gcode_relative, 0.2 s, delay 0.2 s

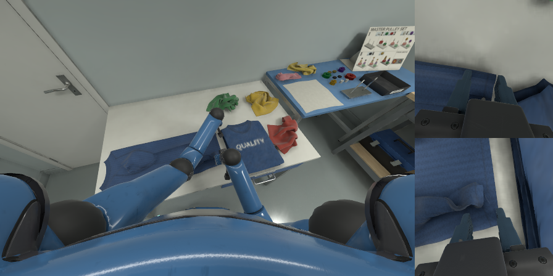R 426 -76 847, 39 10 -92, 26 -97 0, 40. L 647 -26 847, 36 9 -93, 26 -97 0, 40. Base. Head 0 57. Camera 100 0 1572, 54 0 -84, 0 -100 0

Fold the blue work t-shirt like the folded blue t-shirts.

T1 G91 G1 X0.5 Y2.7 Z-8.0 A-0.5 B1.5 C0.0 S40.4
T2 G91 G1 X2.0 Y2.8 Z-8.3 A-0.2 B0.6 C0.5 S39.8
